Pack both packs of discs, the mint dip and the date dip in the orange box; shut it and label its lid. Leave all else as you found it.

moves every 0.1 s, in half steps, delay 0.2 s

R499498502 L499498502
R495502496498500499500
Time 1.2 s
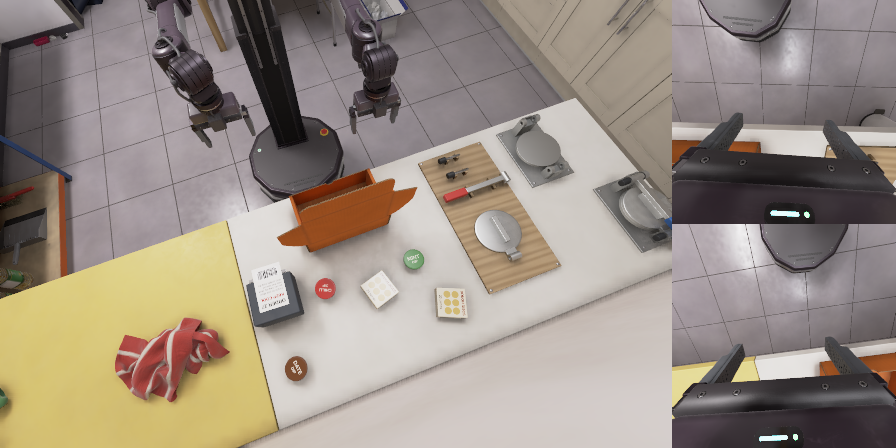C568 R425663377500600500596500528110e389621458 L523681399500600500596500528110e492621484

R489506485494500498500
R477512466486500497500
R465518444481500495500
R459522433477500493500
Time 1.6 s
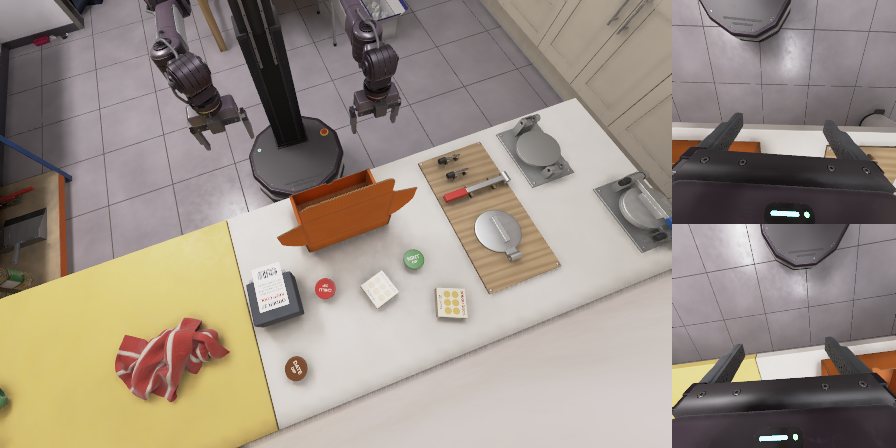C568 R424664375501600497596500528110e388621458 L523681399500600500596500528110e492621484

R458522431475500493500
R465518444479500494500
R477510464485500494500
R488504481
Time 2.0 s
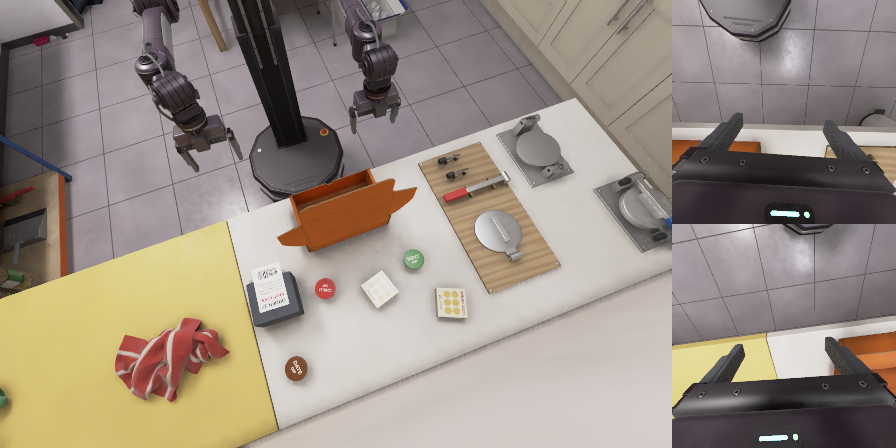C568 R415669360505598480596500528110e381621455 L523681399500600500596500528110e492621484

hold
R499500502497500501500
hold
hold
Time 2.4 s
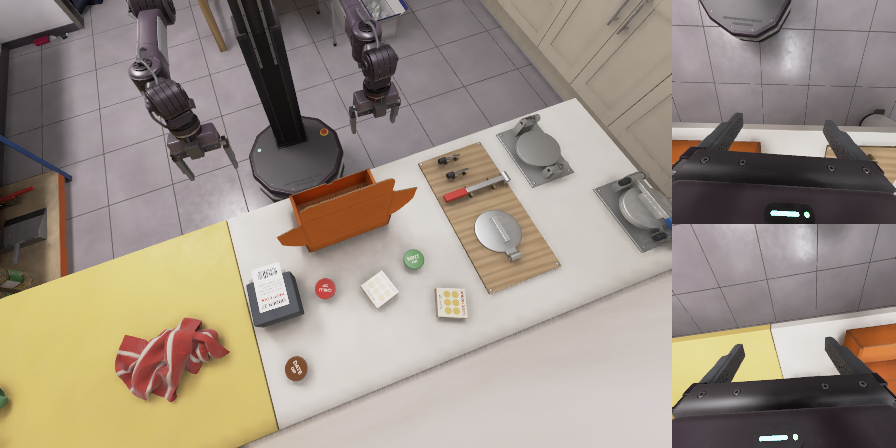C568 R413670356507597476596500528110e379621453 L523681399500600500596500528110e492621484

R499498502
hold
hold
R500498504
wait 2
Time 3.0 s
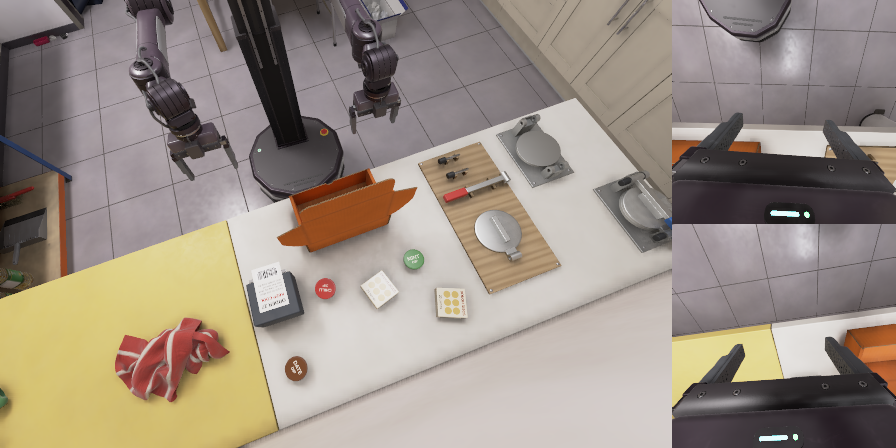C568 R413670356507597475596500528110e378621454 L523681399500600500596500528110e492621484

R499498502
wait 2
R499498502 L507500494497500497500
L522500476491502490500
L541498453486504482500
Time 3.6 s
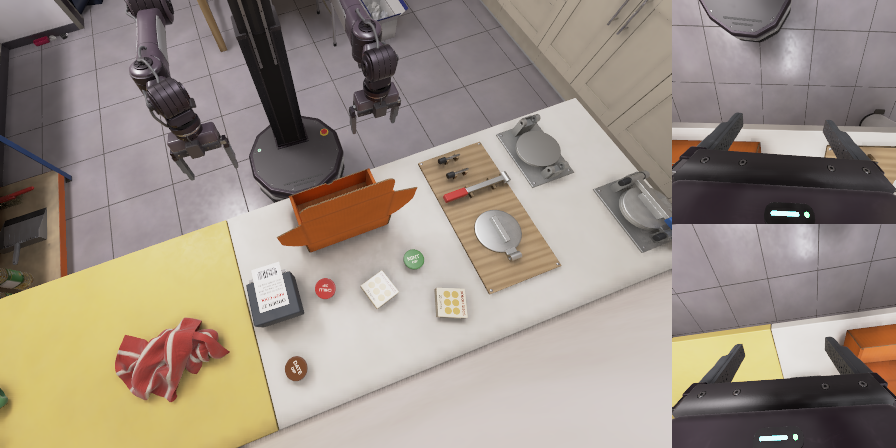C568 R413670356507597475596500528110e378621454 L523681399500600500596500528110e492621484

L560494433477506476500e561494485
L569494419471508474500e578488485
L572492416466510477500e588480482
L571488420464512482500e592472483
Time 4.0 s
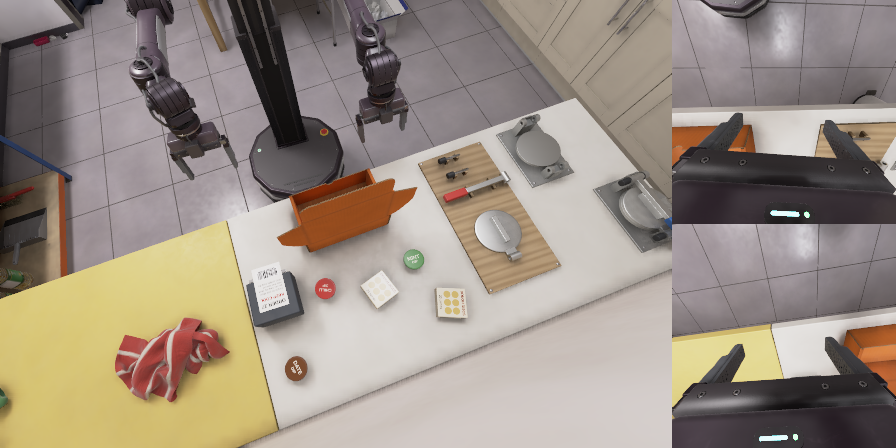C568 R413670357507597475596500528110e378621454 L532681389512599489596491526110e500620482

L568488434467512492500e594464484
L565492452471510502500e593458486
L562494476478508509500e588452488
L558496498484506513500e577450493
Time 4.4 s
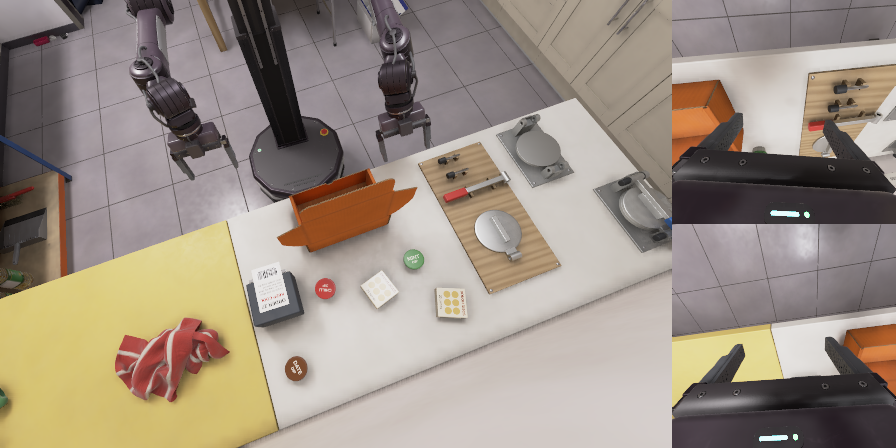C568 R413670356507597475596500528110e378621454 L547679371524590464596483522110e520615479

L553496513492502516500e562454494
L544494521496498516500e547464494
L532494518498498510500e532474495
L515496512500500506500e515486495
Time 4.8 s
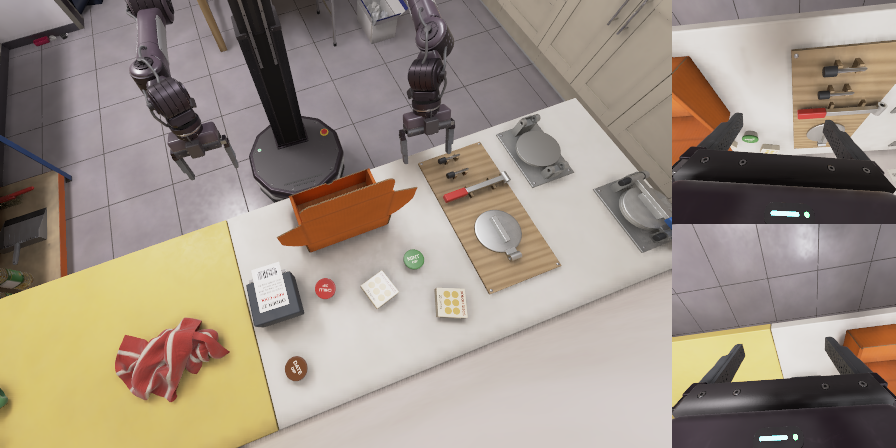C568 R413670357507597475596500528110e378621454 L561679369514587453598494519110e537604478

Le505494493
hold
hold
hold
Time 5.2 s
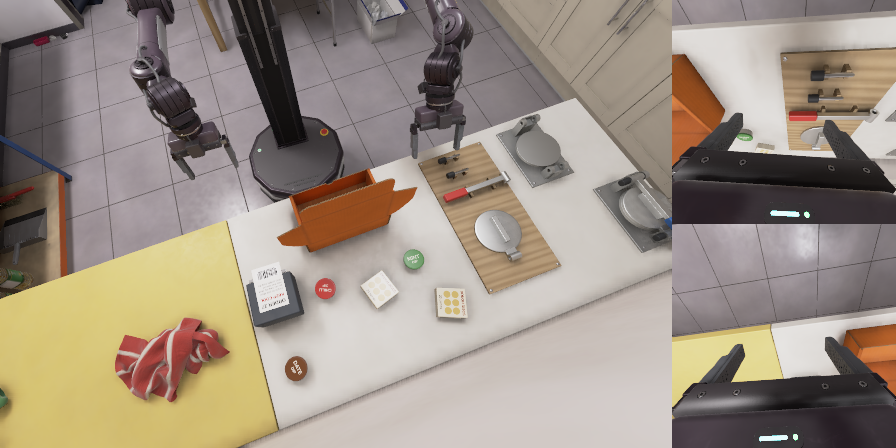C568 R413670357507597475596501528110e378621454 L565678372510587452598500520110e541601478

hold
hold
L497496503
L494496504
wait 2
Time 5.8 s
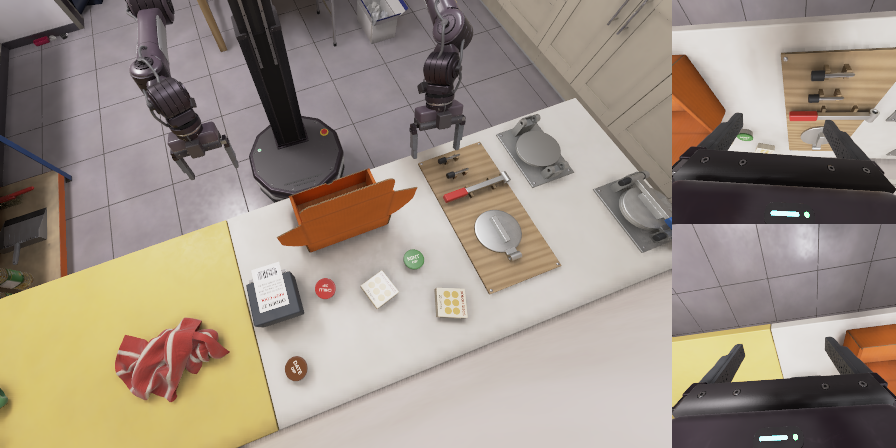C568 R413670357507597475596500528110e378621454 L565678372510588453598500520110e541601478

hold
B502500500
B506500501
B512499501
B518498501
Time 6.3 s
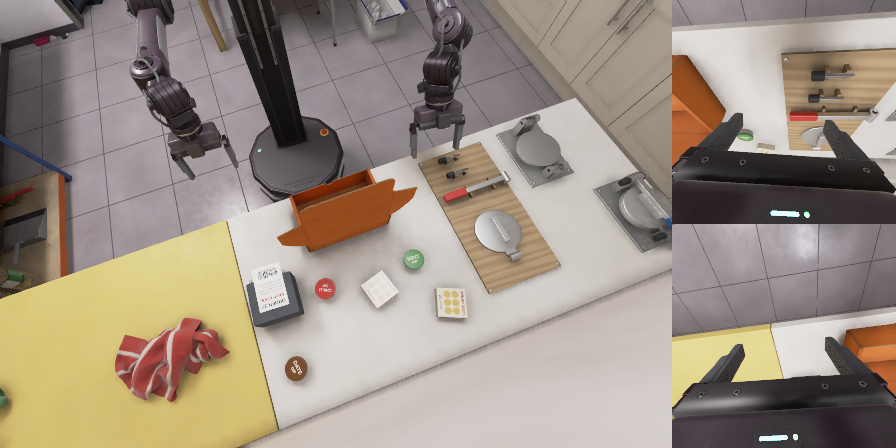C568 R413670356507597475596500528110e378621454 L565678372510587453598500520110e542601478

B524498502
B529498503
B534498503
B538497503
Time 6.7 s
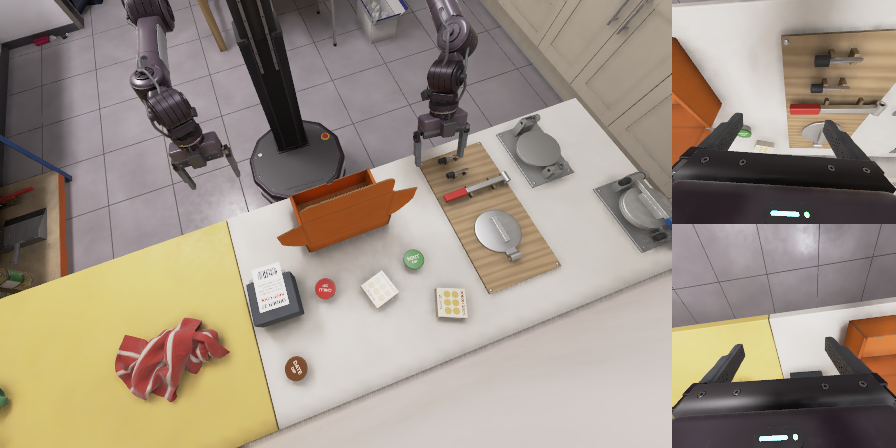C568 R416670347507597475596500529110e379621446 L567678364510588453598500521110e543601471

B541497503
B544497504
L497496501 B547497504
B549497504
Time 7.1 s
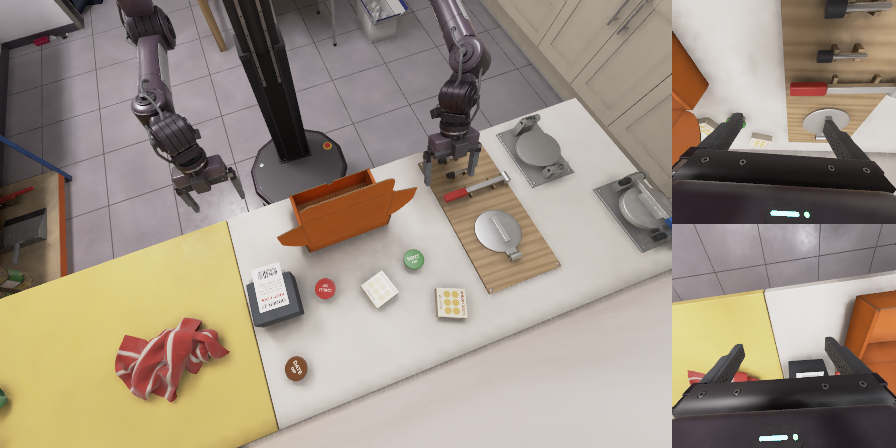C568 R421670330507597475595501530110e383621429 L572678348510588453598500522110e547601456

B551497504
B552496504
B552496504
B551497504
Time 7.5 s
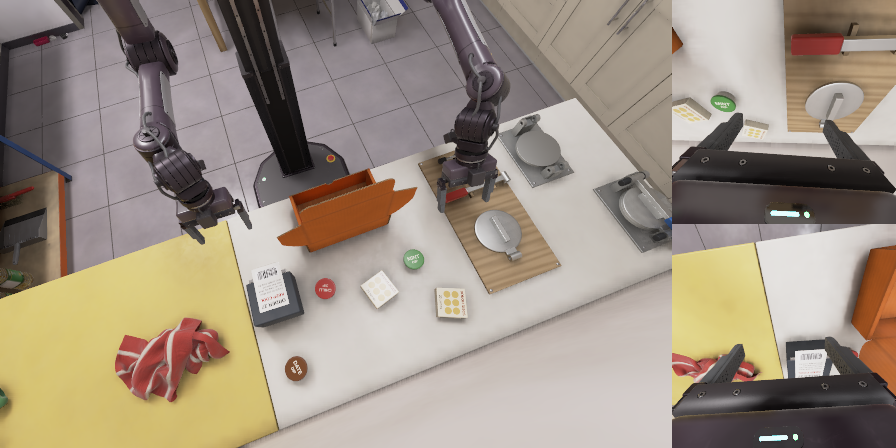C568 R428670309508597475595501531110e389621408 L579678328511588453597500523110e552601437

B550497504
B548497504
B545497504
B542497504
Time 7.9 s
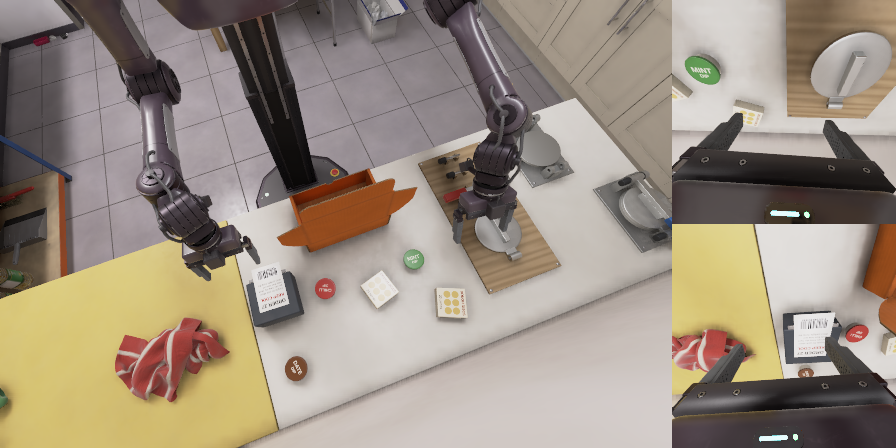C568 R435670287508597475595500532110e395621385 L586678308512588453597500524110e558601416

B539497504
B535497503
B530497502
B525498502
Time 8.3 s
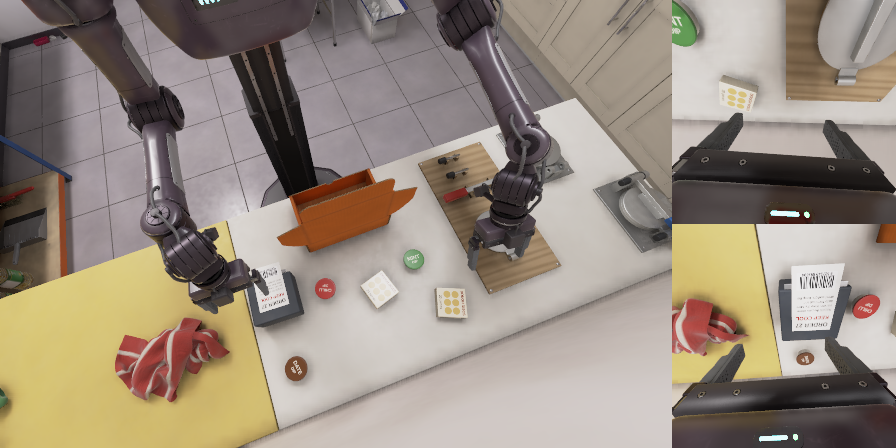C568 R442670269508597476594500533110e400621366 L592678292512588453597500525110e563601399

B519499502
B514499501
B509499501
hold
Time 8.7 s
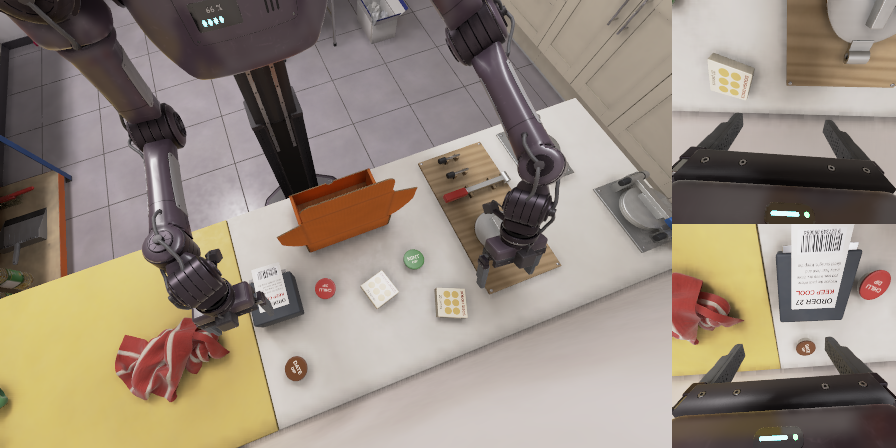C568 R445670259508597476594500534110e403621355 L595678283512588453597500526110e566601389

hold
hold
hold
hold
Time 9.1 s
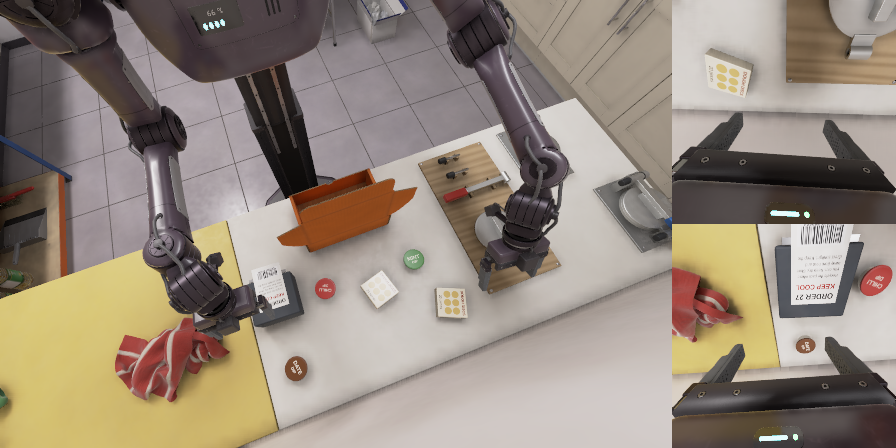C568 R445670257508597476594500534110e404621353 L596678282513588453597500526110e566601387

R499502497 L496500499
R505504491 L486500497500504500500
R513510483498498499500 L471502493501510498493
R528520466497496497500 L449508483503518499500
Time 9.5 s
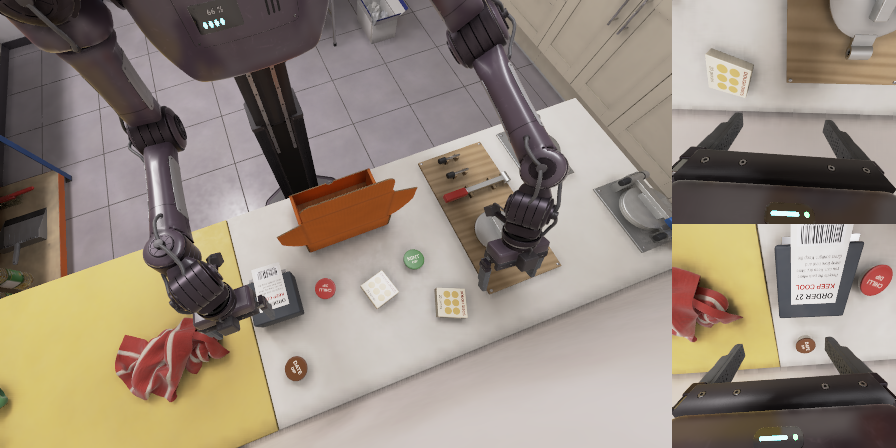C568 R446670257508597476594500534110e404621352 L596678281512588453597500526110e566601386

R541528447497494497495 L429512473504524500483
R549532437493490495500 L418518469506526500500
R553534434492484493466 L419522472506528500500
R555534439493478495500 L432528481506524502500
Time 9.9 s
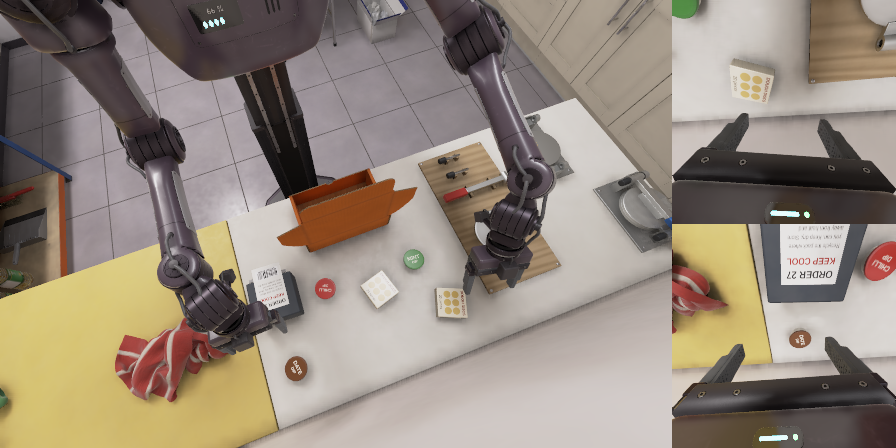C568 R454675248511596474593500537110e406620343 L583681277506589454599499511093e564602383

R554532448496474499500 L450532490504516501500
R542534462499478502500 L474530496502508501500
R531536475501484503500 L487526500502504501500
R515534489 L496512500
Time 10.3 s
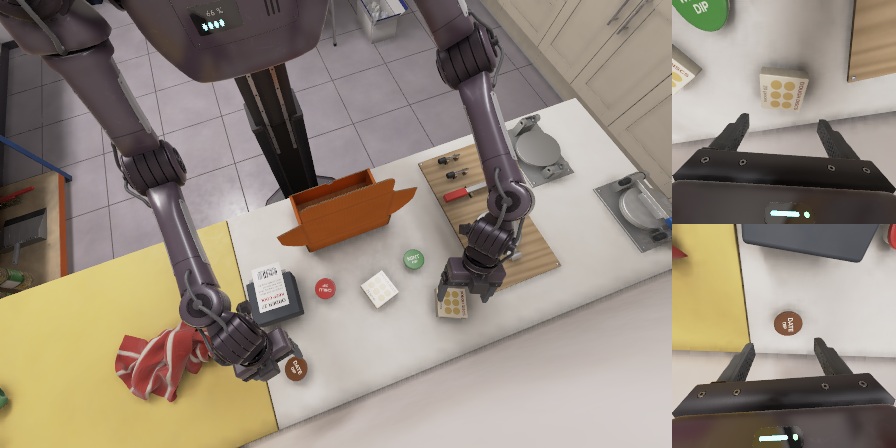C568 R465683235517595473585499552076e411617328 L570688272498590457600500496093e560603376

R505526498500496500500
R501514503
R499502502
hold
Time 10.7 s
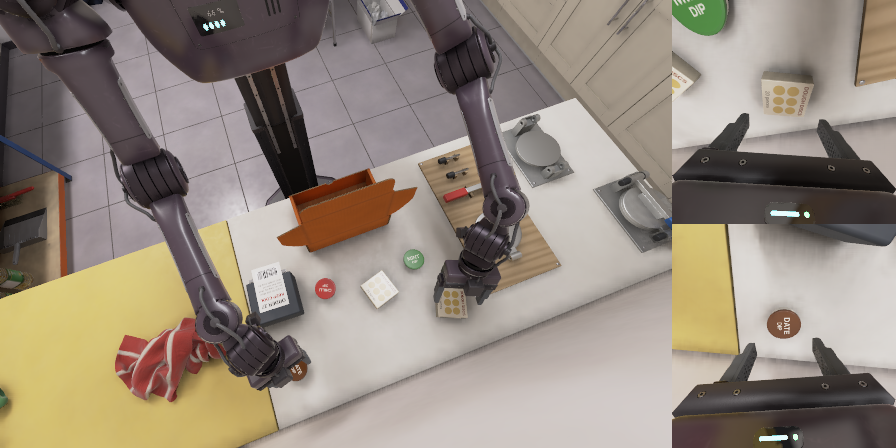C568 R469690232517595475582500557076e415613321 L570690272497591458600500495093e559604374

hold
L498508499
L498522499
L497538497
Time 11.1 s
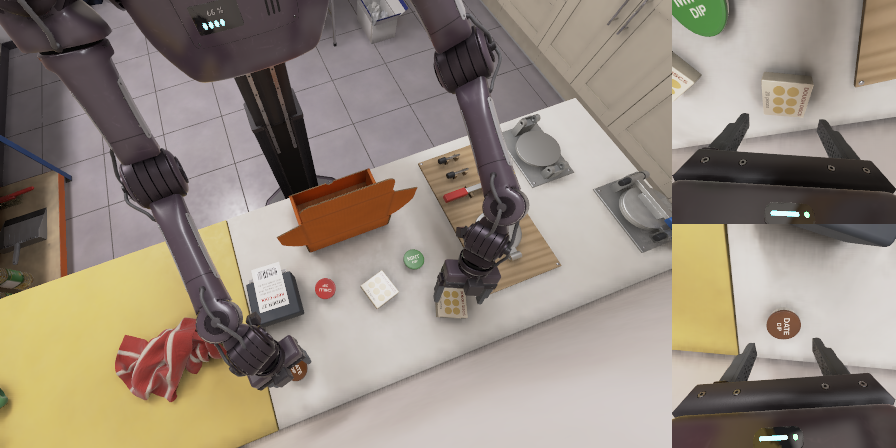C568 R469691232517595475582500557076e415613320 L570691272497591458600500495093e559604374

L496546494
L497542497
L497536501
L498526499
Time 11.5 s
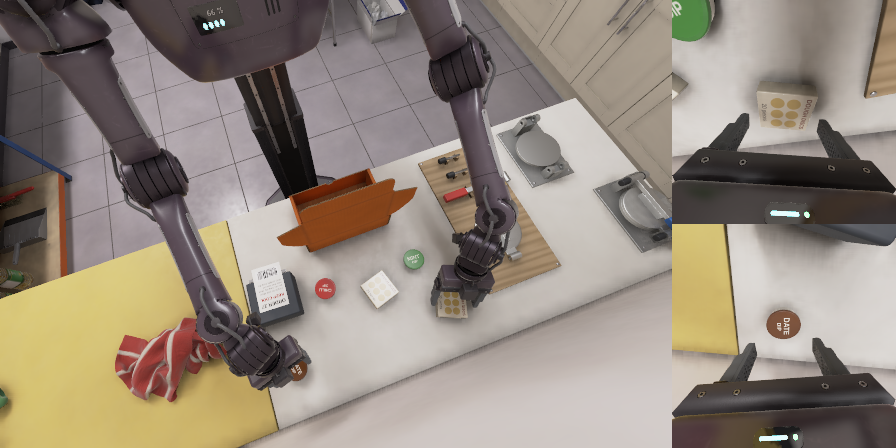C568 R469691232517595475582500557076e415613320 L570700271497591458600501495093e556604369

L499518504
L499506504
L499500504
hold
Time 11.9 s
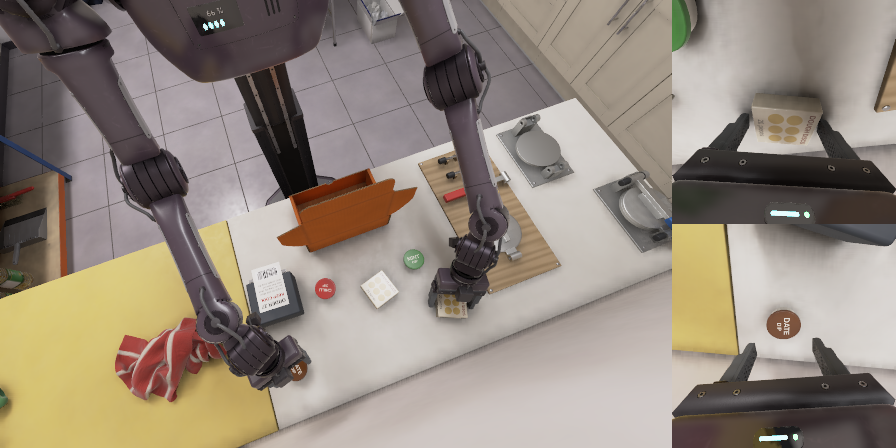C568 R469691232517595475582500557076e415613320 L570706271497591458600500495093e553604364

L497498501501500498477
hold
hold
hold
L499496504
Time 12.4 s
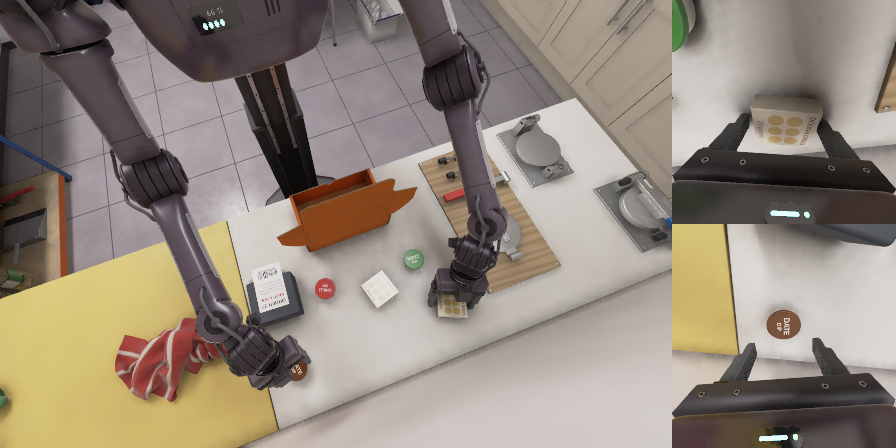C568 R469691232517595475582500557076e415613320 L570706270498591458600500495093e553604364

hold
hold
L497496503500500500495
hold
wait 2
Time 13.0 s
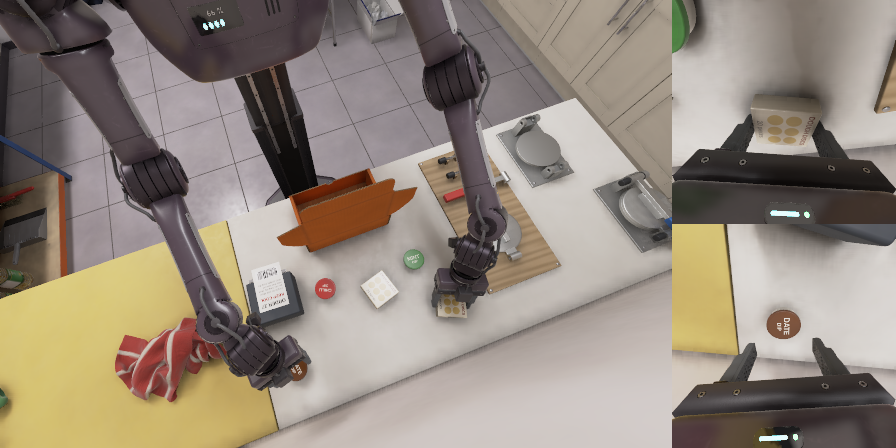C568 R469691232517595475582500557076e415613320 L570706271498591458600500495074e553604364

hold
L499496502
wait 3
L498482506
L498466512
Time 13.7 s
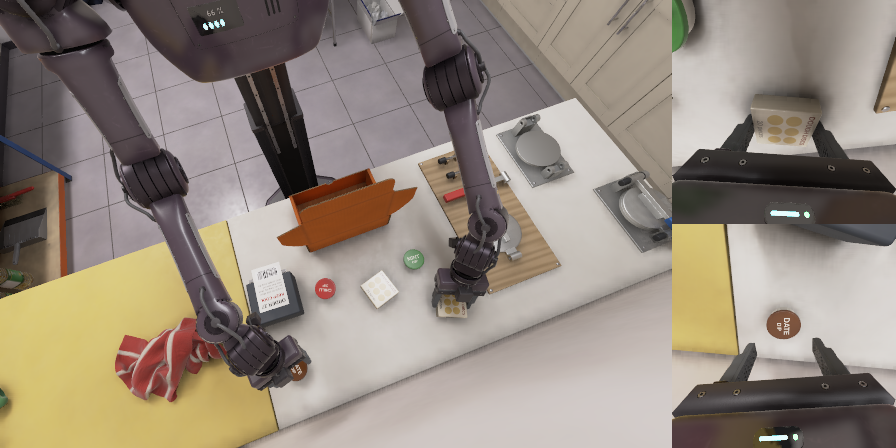C568 R469691232517595475582500557076e415613320 L570706271498591458600500495074e553604364

L500452534499502502500
L498442557499504502500
L499446581498504499500
L498458597498506499500
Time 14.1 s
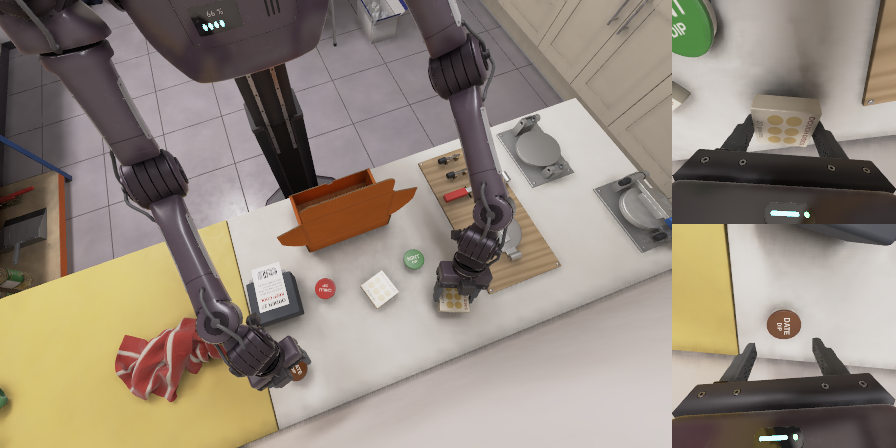C568 R469691232518595475582500557076e415613320 L570698275497591458600500494074e556605372

L497472606500506500500
L494480607
L491490608500504500500e526462589
L489496609e524454584
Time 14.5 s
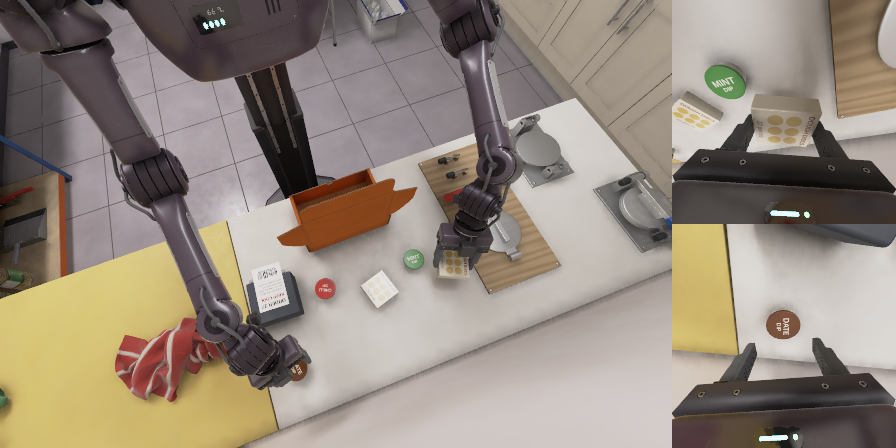C568 R469690232517595475582500557076e415613320 L570690297496591458600500490074e564603395

L484498610500500500500e519450580
L479500607500498500500
L471494605500494500500
L462486601500490500500
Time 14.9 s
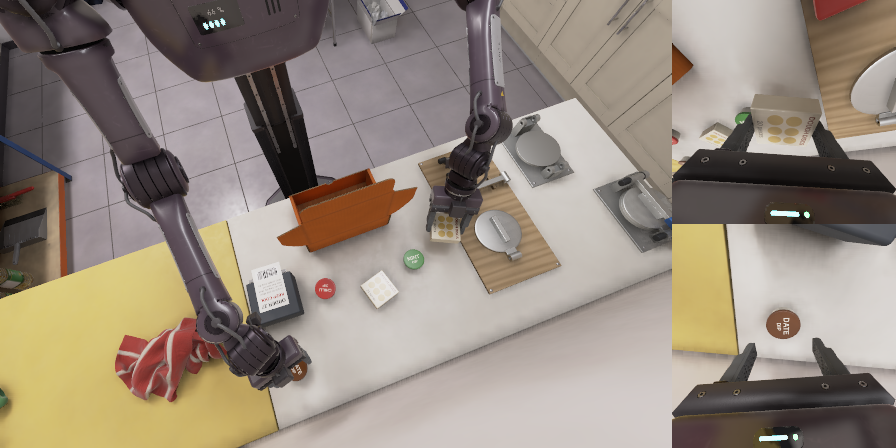C568 R469691232517595475582500557076e415613320 L567689320496591458599500489074e569592415

L448476592500488500500
L437468581500486500500
L421466562500484500500
L407468542500484500500
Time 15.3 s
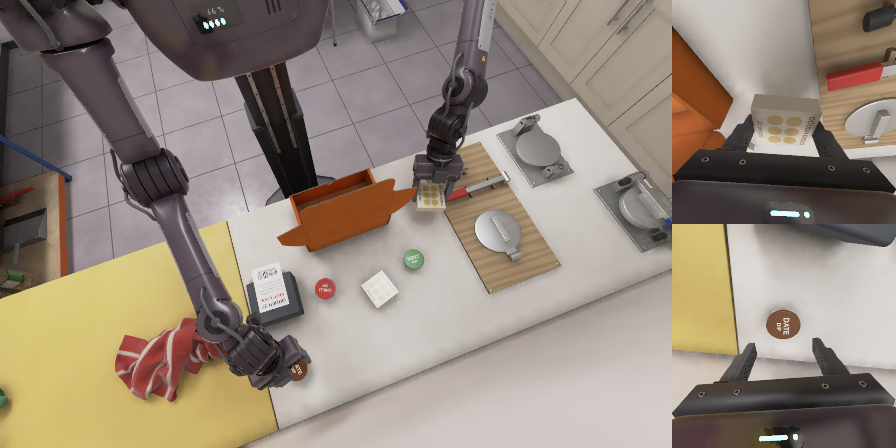C568 R469690232517595475582500557076e415613320 L558685341499591458600500497074e572578429

L399478518500482500500
L396488499500482500500
L394496481500484500500
L395504473500486500500
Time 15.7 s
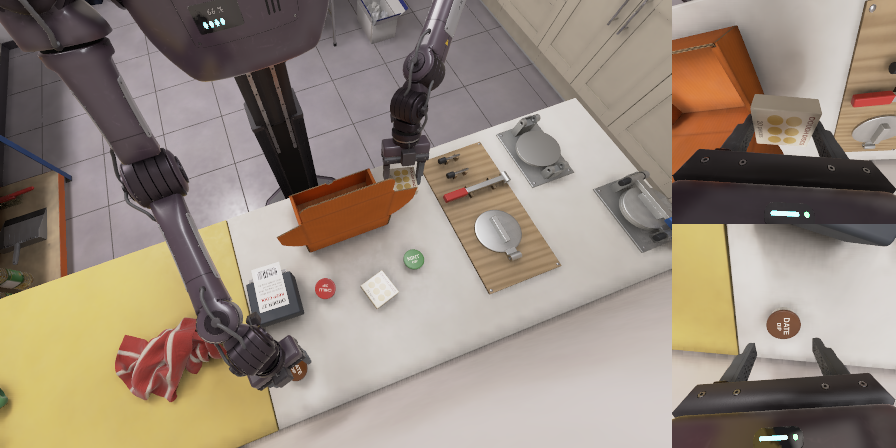C568 R469691232517595475582500557076e415613320 L538680348504591458599500510074e568575437

L398510466498486499500
L401516463498486499500
L402520461500486500500
L404524460500488500500e418578439
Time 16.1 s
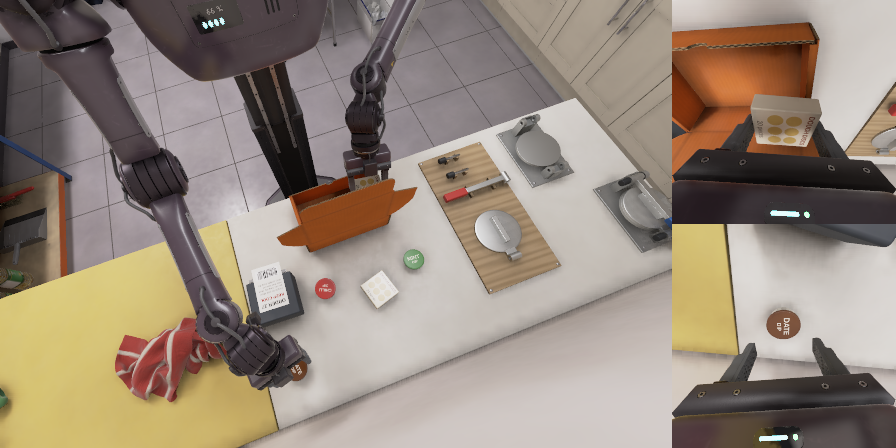C568 R469690232517595475582500557076e415613320 L515682341509591459598500522074e550594438

L409532459500488500500e420566434
L417540460500488500500
L435546469500492500500
L458550480500494500500
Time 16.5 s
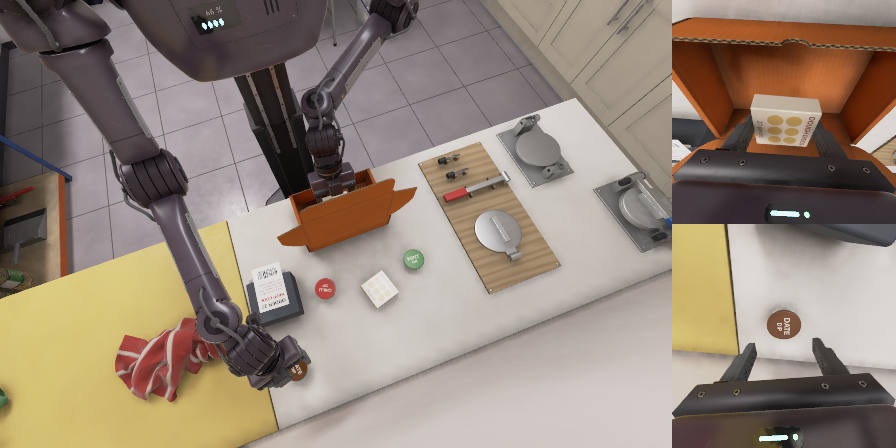C568 R469691232517595475582500557076e415613320 L495688332513591460595500531074e532611426

L479552492
L494550500
L500540504
L503524503499500502512
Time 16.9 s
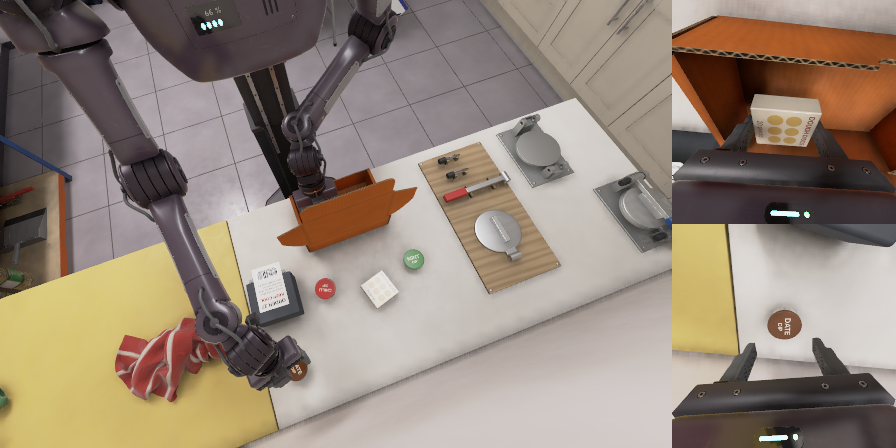C568 R469691232518595475582500557076e415613320 L486700328515591461594499534074e520617417

L501510503
hold
hold
hold
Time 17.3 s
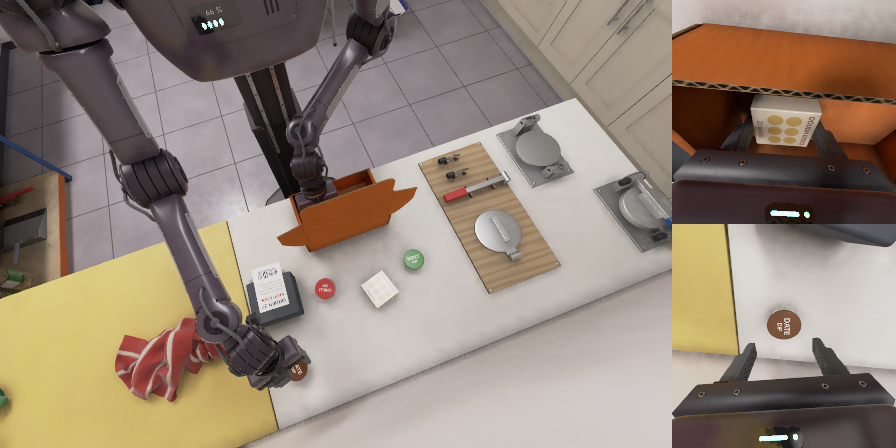C568 R469691232518595475582500557076e415613320 L487705328514591460594500534079e518617417

L501500503
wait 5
L502500501
hold
hold
L499500502
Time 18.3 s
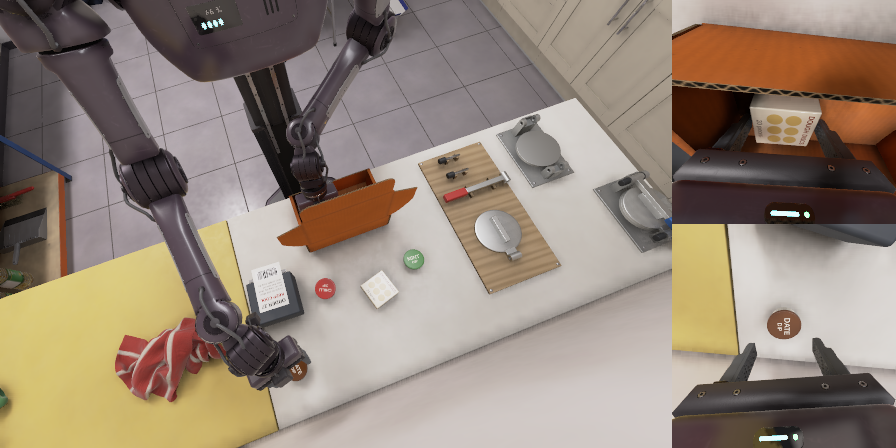C568 R469691232518595475582500557076e415613320 L487705328514591461594500534086e518617417

hold
L499496502
L499482502
L501466503
L505446504
L507434505
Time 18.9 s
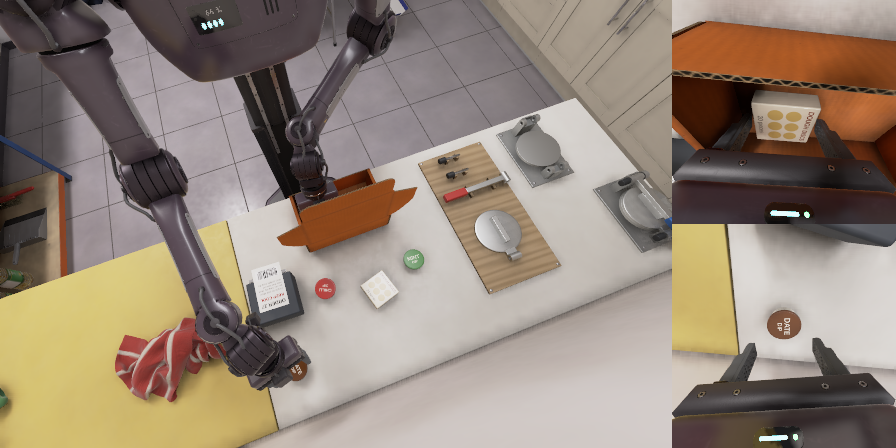C568 R469691232518595475582500557076e415613320 L487702328514591461594500534086e519617417

L516438508499502497500
L528450511499506497500e539490510
L552460522497510497500e561478525
L576466531496514494500
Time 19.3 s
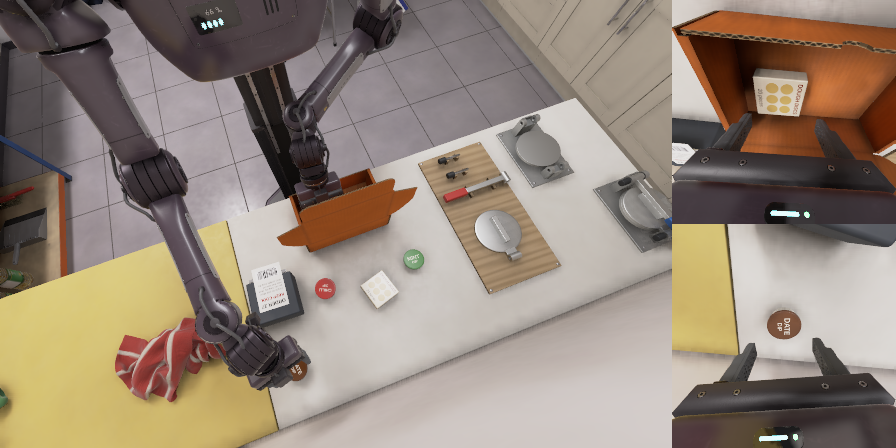C568 R469691232518595475582500557076e415613320 L489689329514591460594500533086e522616420

L591472536496518494500
L597480537496520494500
L600486535496522494500
L601488532494524493500
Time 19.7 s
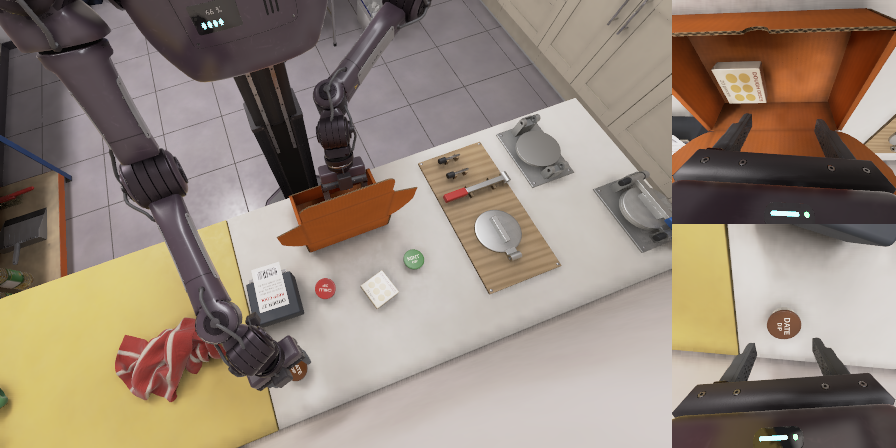C568 R469691232518595475582500557076e415613320 L507683335513589456598497522086e539607429

L601492527494526493500
L599494522496530494500e597402485
L598498511498532495500e589408467
L597502498498534493503
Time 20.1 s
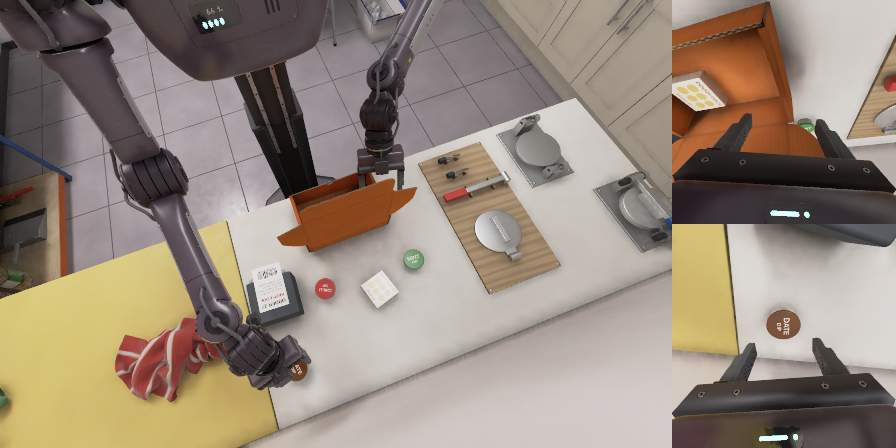C568 R469691232517595475582500557076e415613320 L529680342508587451600492503086e560588435

L589504484498536495500
L580502470500536496505
L573500455501536496500
L564500443503536499507
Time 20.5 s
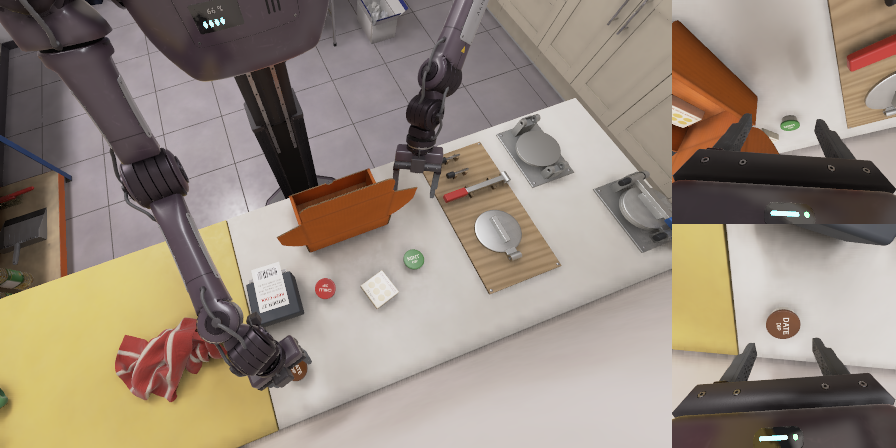C568 R469691232517595475582500557076e415612320 L550681340498586449596489476086e576571428

L548500430504536500500
L525500422506534500500
L493500416506532500500
L465500412508530501500
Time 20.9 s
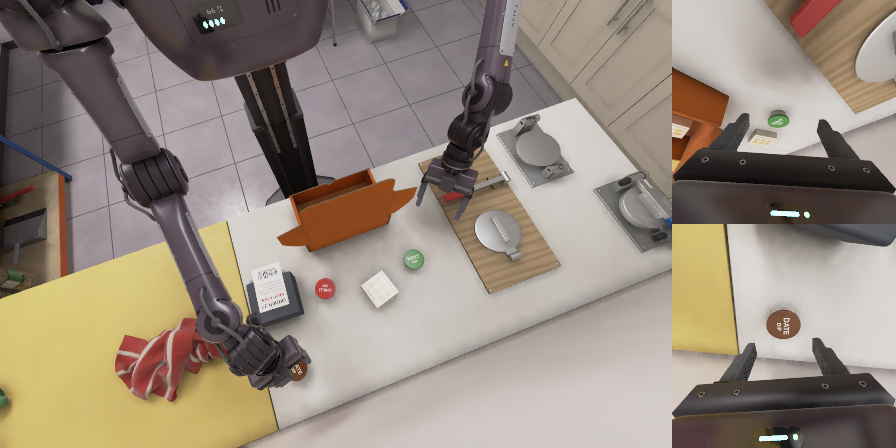C568 R469690232517595475582500557076e415613320 L563682326485587453586489451093e579573421

L443502414508526501500
L430502420506524502500
L421506427506520502500
L418508428506518500500
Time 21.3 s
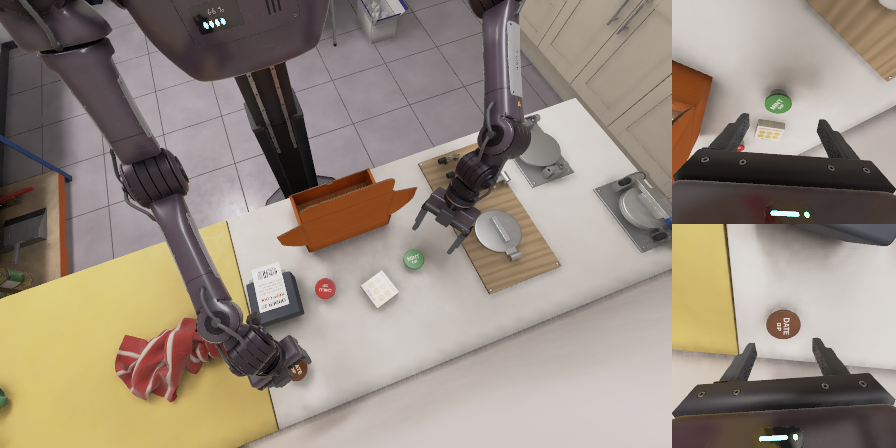C568 R469691232517595475582500557076e415613320 L555683307474589462574493433093e575590405

L417510432506516500500
L418512435506516500500
L423516443506514502500
L432518453504510501500
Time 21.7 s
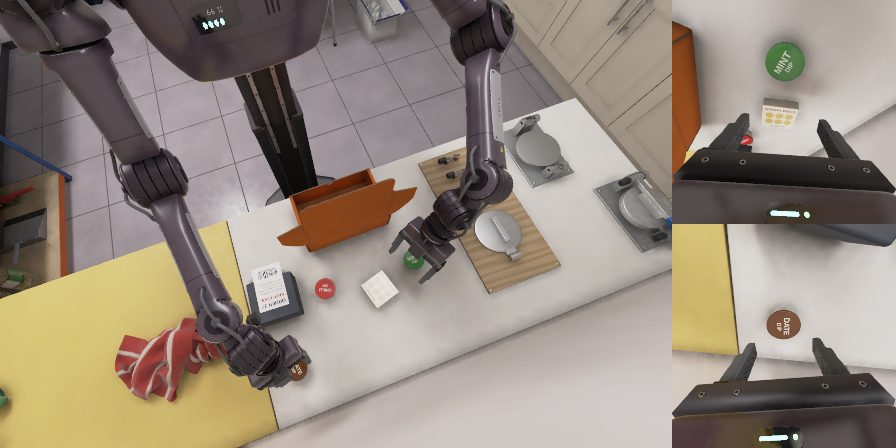C568 R469691232517595475582500557076e415613320 L537685291468590470564497423093e567599386

L453520472502506501500
L473518486500504500500
L491510496
L497502501500500500500
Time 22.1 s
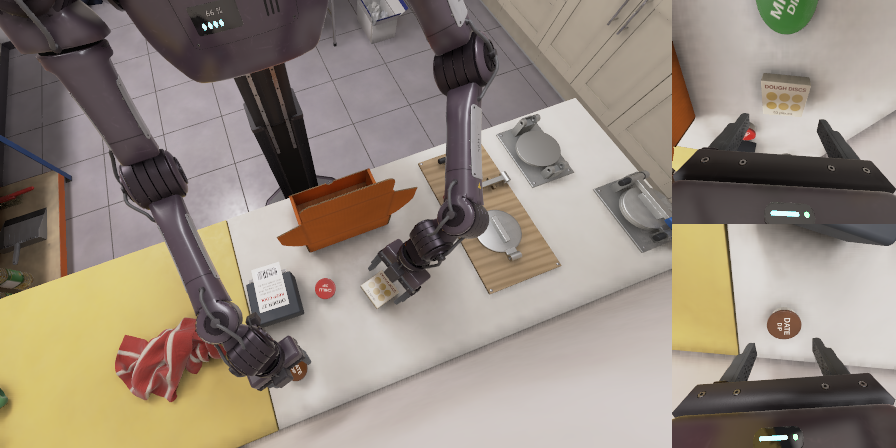C568 R469691232518595475582500557076e415613320 L525690282465591475558500419093e559603371

L501500503
hold
R499500502 L499500502
R499508502 L497508501
R499520502 L496520500
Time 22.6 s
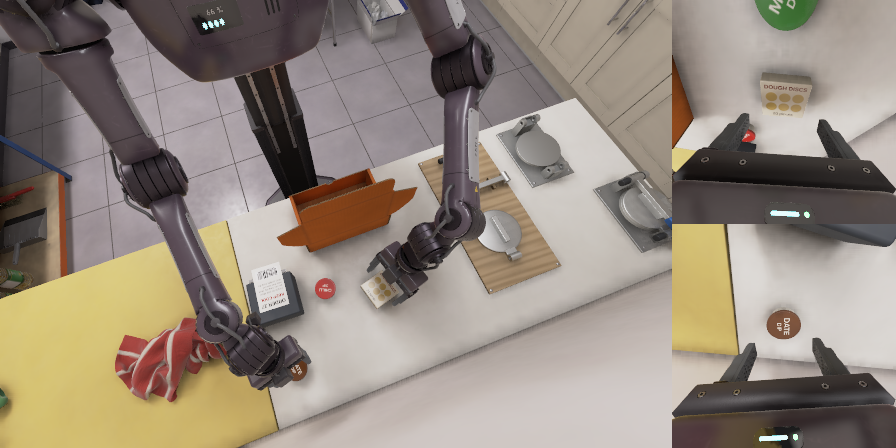C568 R469691232517595475582500557076e415613320 L524691281465591476558500418093e557603369

R500538500 L494536498
R501548498 L494548498
R501544498 L496546499
R500536500 L496536499
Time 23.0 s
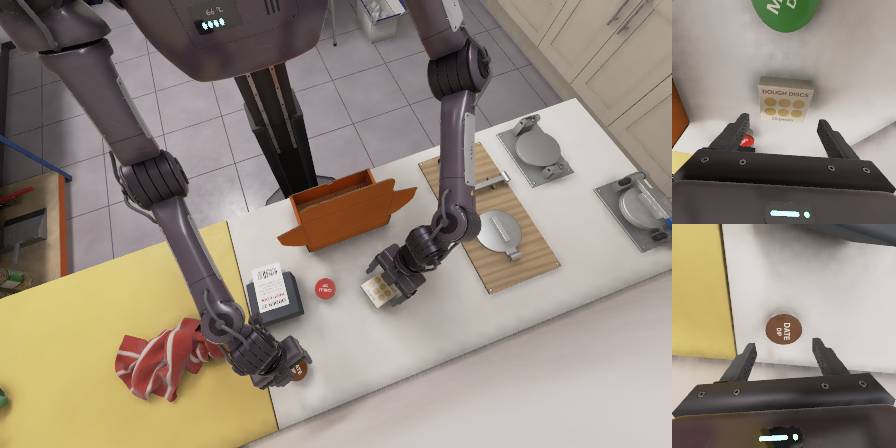C568 R469696232517595475582500557076e416612318 L524696281465591476558500418093e555604367

R499528502 L497526501
R499518502 L499518504
R499508504 L499508504
hold
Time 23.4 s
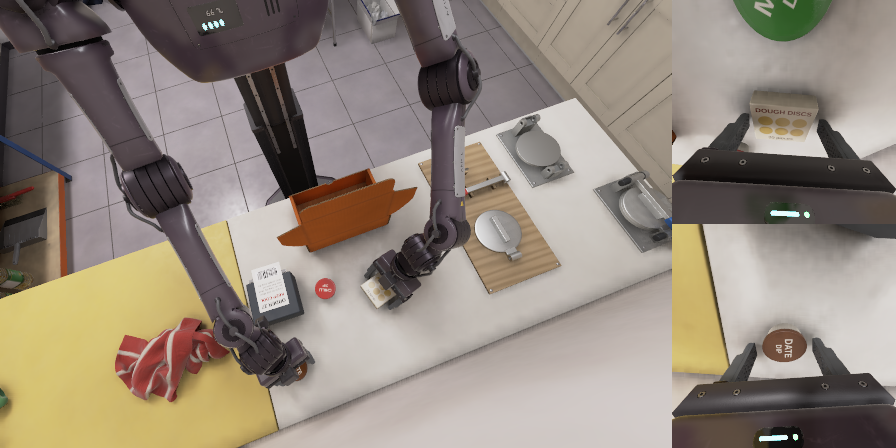C568 R469705231517595475582500557076e421608314 L523704280465591476558500418093e551605364

hold
R497496501500500500474 L499498502500500500477
hold
hold
